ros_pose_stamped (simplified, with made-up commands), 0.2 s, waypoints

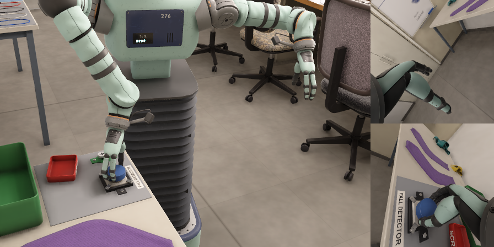R 512 -164 37, 0 0 -100, 89 -46 0, 46, tips 14 8 105, 19 67 106, 3 67 105. L 382 411 180, 0 0 -100, -100 0 0, 81, tips 13 10 103, 18 -89 104, 3 -89 105. Base. Camera 1423 -189 718, -84 20 -51, 21 98 4
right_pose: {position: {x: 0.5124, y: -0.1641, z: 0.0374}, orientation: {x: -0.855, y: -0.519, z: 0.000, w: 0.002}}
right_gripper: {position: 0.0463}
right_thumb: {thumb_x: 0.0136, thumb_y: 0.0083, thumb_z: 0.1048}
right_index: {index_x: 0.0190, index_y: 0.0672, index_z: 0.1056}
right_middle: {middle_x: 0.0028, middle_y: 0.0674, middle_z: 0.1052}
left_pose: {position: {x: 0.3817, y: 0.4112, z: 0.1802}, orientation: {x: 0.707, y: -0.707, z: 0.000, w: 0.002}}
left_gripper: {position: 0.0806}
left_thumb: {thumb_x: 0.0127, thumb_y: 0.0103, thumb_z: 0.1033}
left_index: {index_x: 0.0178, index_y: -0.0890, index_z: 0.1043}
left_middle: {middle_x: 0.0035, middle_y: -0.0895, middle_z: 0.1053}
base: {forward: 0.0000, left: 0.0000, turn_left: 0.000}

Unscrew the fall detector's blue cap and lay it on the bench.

right_pose: {position: {x: 0.5126, y: -0.1660, z: 0.0460}, orientation: {x: -0.859, y: -0.511, z: 0.001, w: 0.002}}
right_gripper: {position: 0.0316}
right_thumb: {thumb_x: 0.0149, thumb_y: 0.0334, thumb_z: 0.1005}
right_index: {index_x: 0.0177, index_y: 0.0523, index_z: 0.1032}
right_middle: {middle_x: 0.0032, middle_y: 0.0582, middle_z: 0.1032}
left_pose: {position: {x: 0.3814, y: 0.4111, z: 0.1803}, orientation: {x: 0.707, y: -0.707, z: 0.000, w: 0.002}}
